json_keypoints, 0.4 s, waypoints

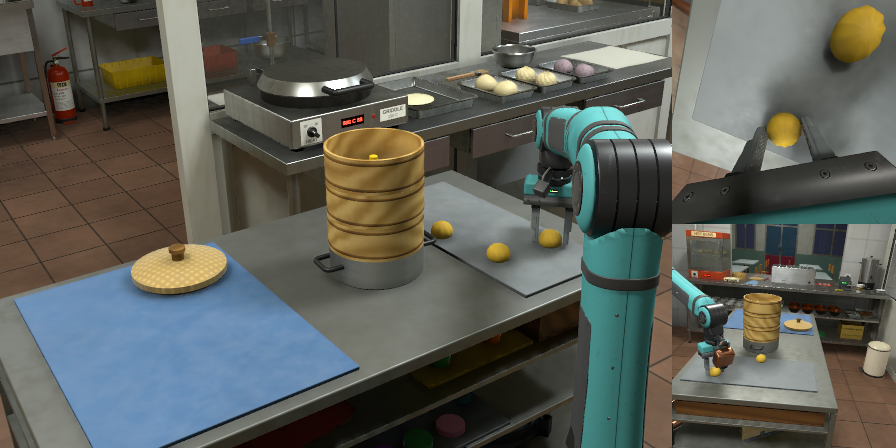R 503 -404 29, 0 0 -100, 81 59 0, 49. Base. Camera -434 774 736, 75 -52 -42, -59 -81 -4
{"arm": {"points": [502.7, -404.0, 148.6, 474.9, -424.3, 28.6, 530.2, -383.8, 28.6]}, "base": [0.0, 0.0, 0.000]}

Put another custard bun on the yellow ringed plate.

{"arm": {"points": [503.2, -403.9, 144.3, 477.4, -422.2, 24.4, 528.0, -385.0, 24.2]}}
